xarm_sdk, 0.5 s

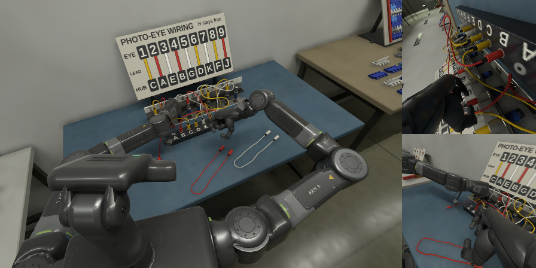R 434 -269 164, -27 38 -88, 82 57 0, 12, tips 17 28 106, 17 67 108, 6 43 74, -10 41 66, -21 39 60. L 711 -93 124, 89 32 -33, -34 94 0, 12, tips 16 -27 106, 18 -64 108, 7 -45 67, -10 -42 59, -22 -40 54. Base. Camera -99 -124 785, 67 -10 -74, -21 -98 -6
right.set_servo_cartesian([434.0, -268.8, 163.8, 179.8, -27.8, 125.0])
right.set_gripper_position(109)
right.move_thumb(17.1, 27.7, 106.2)
right.move_index(17.3, 66.7, 107.6)
right.move_middle(6.1, 43.3, 73.8)
right.move_ring(-9.9, 40.5, 66.2)
right.move_little(-21.5, 38.7, 59.6)
left.set_servo_cartesian([711.4, -93.1, 123.6, -179.6, 70.8, -159.8])
left.set_gripper_position(106)
left.move_thumb(16.3, -27.3, 106.4)
left.move_index(17.5, -64.0, 108.1)
left.move_middle(6.5, -44.6, 67.1)
left.move_ring(-9.9, -42.2, 58.9)
left.move_little(-21.6, -39.6, 53.6)
base.move(0.0, 0.0, 0.0)

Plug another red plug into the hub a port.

right.set_servo_cartesian([447.9, -222.0, 144.1, 179.8, -28.0, 133.4])
right.move_thumb(17.0, 27.5, 106.2)
right.move_index(16.7, 66.7, 107.5)
right.move_middle(5.8, 43.3, 74.2)
right.move_ring(-10.0, 40.8, 65.4)
right.move_little(-21.2, 38.6, 59.7)
left.set_servo_cartesian([620.4, -96.1, 167.0, -179.0, 55.9, -154.3])
left.set_gripper_position(83)
left.move_thumb(17.3, -29.1, 106.4)
left.move_index(17.3, -64.7, 108.2)
left.move_middle(6.5, -43.6, 73.4)
left.move_ring(-9.9, -41.3, 64.8)
left.move_little(-20.7, -38.6, 59.5)
base.move(-0.1, 0.1, 0.0)
